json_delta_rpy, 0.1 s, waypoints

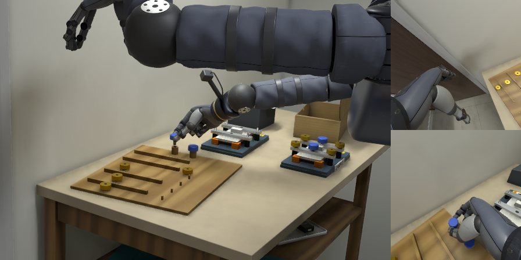R 595 -429 59, 62 32 -72, 43 -90 -3, 13, tips 15 27 124, 15 64 126, 7 45 63, -10 43 56, -22 42 50. L 611 -3 357, 0 0 -100, -100 0 0, 96, tips 15 12 123, 21 -106 124, 4 -106 125, -13 -107 122, -28 -104 102. Base. Camera 72 1142 578, 28 -92 -29, -95 -30 6

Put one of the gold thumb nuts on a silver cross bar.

{"right": {"position": {"x": 0.0, "y": 0.0, "z": -4.0}, "rotation": {"roll": -0.3, "pitch": 0.4, "yaw": 0.1}, "grip": 0.00, "thumb": {"thumb_x": 0.8, "thumb_y": 12.7, "thumb_z": -3.4}, "index": {"index_x": 1.8, "index_y": -12.2, "index_z": -3.4}, "middle": {"middle_x": -0.1, "middle_y": -0.5, "middle_z": 0.8}, "ring": {"ring_x": -0.1, "ring_y": 0.2, "ring_z": -0.2}, "little": {"little_x": 0.4, "little_y": 0.0, "little_z": -0.1}}, "left": {"position": {"x": 0.0, "y": 0.1, "z": -0.1}}, "base": {"forward": 0.2, "left": 0.0, "turn_left": 0.0}}
